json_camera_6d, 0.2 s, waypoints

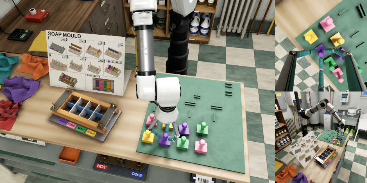R 115 181 946, 6 64 76, 98 -18 7, 33, tips 0 -23 200, 20 11 199, -20 11 200. Base. Camera 914, -6 -64 -76
{"arm": {"position": [0.115, 0.181, 0.946], "rotation": [-0.186, -0.745, 0.640, 0.981, -0.182, 0.073], "gripper": 0.033, "thumb": [0.000, -0.023, 0.200], "index": [0.020, 0.011, 0.199], "middle": [-0.020, 0.011, 0.200]}, "base": [0.000, 0.000, 0.000]}

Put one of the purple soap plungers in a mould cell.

{"arm": {"position": [0.115, 0.181, 0.946], "rotation": [-0.177, -0.745, 0.643, 0.982, -0.176, 0.066], "gripper": 0.022, "thumb": [0.000, -0.017, 0.200], "index": [0.013, 0.007, 0.199], "middle": [-0.015, 0.008, 0.200]}, "base": [0.000, 0.000, 0.000]}
